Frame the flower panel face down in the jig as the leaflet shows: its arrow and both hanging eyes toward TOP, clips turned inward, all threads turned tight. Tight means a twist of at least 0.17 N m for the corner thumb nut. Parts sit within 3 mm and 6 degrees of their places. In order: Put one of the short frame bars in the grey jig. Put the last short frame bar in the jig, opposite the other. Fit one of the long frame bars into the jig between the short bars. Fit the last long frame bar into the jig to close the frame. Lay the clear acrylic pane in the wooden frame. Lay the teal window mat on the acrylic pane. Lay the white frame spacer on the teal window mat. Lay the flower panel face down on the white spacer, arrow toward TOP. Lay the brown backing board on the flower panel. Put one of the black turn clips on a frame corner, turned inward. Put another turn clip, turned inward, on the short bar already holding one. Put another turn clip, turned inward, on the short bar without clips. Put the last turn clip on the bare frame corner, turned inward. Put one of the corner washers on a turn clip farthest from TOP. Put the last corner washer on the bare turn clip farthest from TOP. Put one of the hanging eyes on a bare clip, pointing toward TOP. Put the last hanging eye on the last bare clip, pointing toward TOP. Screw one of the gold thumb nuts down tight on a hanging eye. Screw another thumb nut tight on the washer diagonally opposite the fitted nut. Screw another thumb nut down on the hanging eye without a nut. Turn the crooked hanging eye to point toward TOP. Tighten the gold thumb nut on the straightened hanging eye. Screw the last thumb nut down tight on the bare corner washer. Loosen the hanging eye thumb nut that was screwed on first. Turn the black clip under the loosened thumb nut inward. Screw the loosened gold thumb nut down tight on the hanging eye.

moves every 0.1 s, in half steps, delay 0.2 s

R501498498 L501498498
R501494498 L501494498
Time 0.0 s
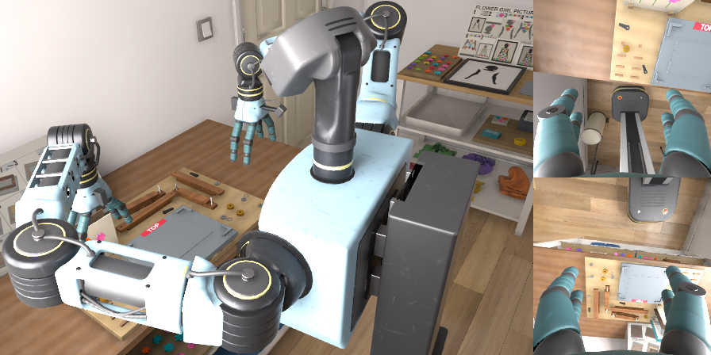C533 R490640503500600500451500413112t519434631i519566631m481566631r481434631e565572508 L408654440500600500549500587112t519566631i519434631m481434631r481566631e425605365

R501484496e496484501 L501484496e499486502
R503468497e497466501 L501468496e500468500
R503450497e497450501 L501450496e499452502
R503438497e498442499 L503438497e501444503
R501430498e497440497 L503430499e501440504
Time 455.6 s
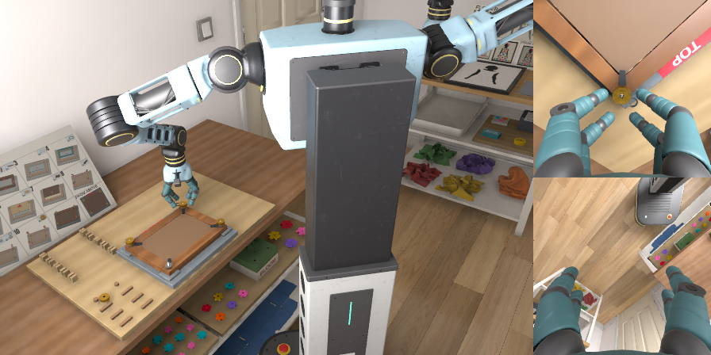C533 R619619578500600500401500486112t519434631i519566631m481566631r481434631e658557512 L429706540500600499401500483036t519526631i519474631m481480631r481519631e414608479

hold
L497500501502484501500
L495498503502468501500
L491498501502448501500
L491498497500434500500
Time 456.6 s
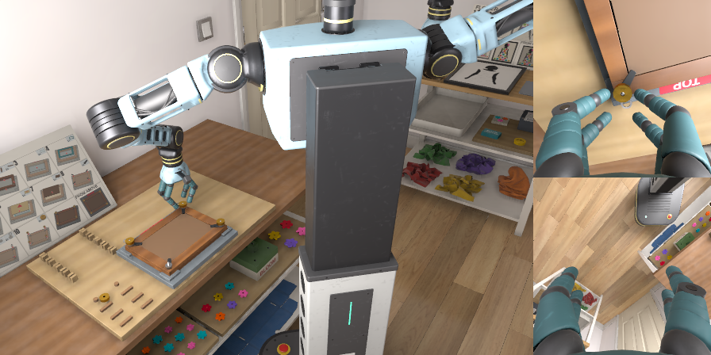C533 R619619578500600500401500486112t519434631i519566631m481566631r481434631e658557512 L427706540500600500426500433030t519523631i519477631m481477631r481523631e415609477

hold
hold
hold
L499498496
hold
hold
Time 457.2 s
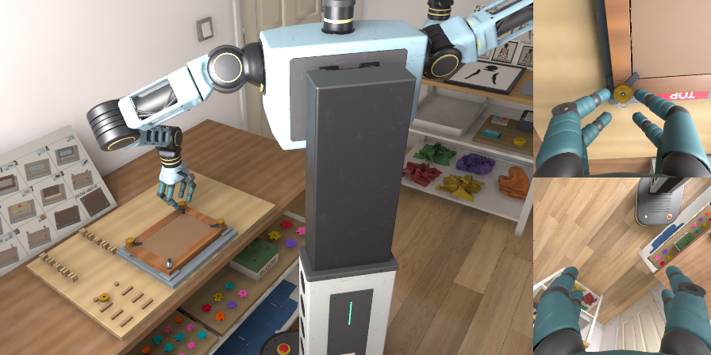C533 R619619578500600500401500486112t519434631i519566631m481566631r481434631e658557512 L427706539500600500434500425030t519523631i519477631m481477631r481523631e415609476

hold
Lt500495500i500505500m500504500r500496500
hold
Lt500495500i500505500m500504500r500496500
Lt500495500i500505500m500504500r500496500
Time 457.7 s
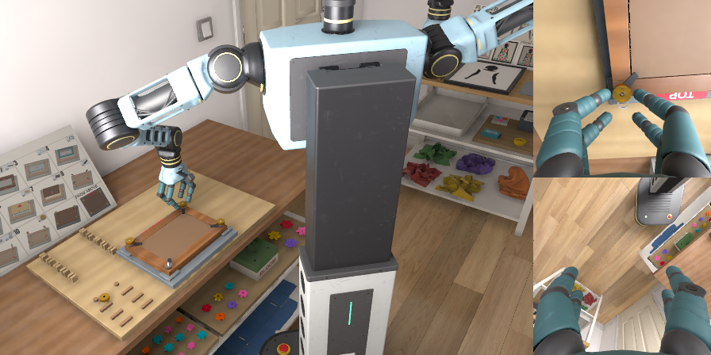C533 R619619578500600500401500486112t519434631i519566631m481566631r481434631e658557512 L427706539500600500434500425026t519521631i519479631m481479631r481521631e415609476

Lt499500500i500499500m500504500r500496500
Lt500501500i500499500m500504501r500496501
Lm500504500r500496500
Lm500505500r500496500
Lm500505500r500495500
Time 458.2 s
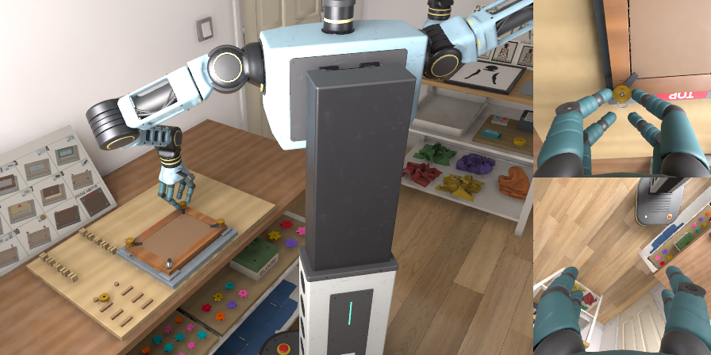C533 R619619578500600500401500486112t519434631i519566631m481566631r481434631e658557512 L427706539500600500434500425023t518519631i519480631m481485631r481516631e415609476

Lm500505500r500495500
Lm500505500r500495500
Lm500505500r500495500
Lm500505500r500495500
Lt500498499i500503499m500501499r500499499
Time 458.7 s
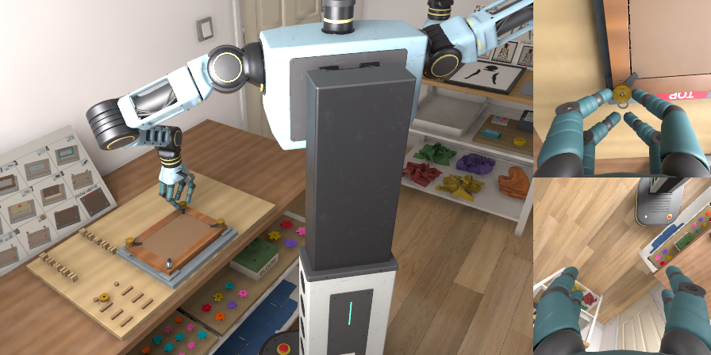C533 R619619578500600500401500486112t519434631i519566631m481566631r481434631e658557512 L427706539500600500434500425024t519519631i519480631m481491631r481509631e415609476

Lt500491497i500514495m500511494r500489494
Lt500484494i500524490m500521488r500479488
Lt500480491i500529486m500526483r500474483
Lt500481492m500525484r500475484
Lt500482492
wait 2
L503498499500508500500
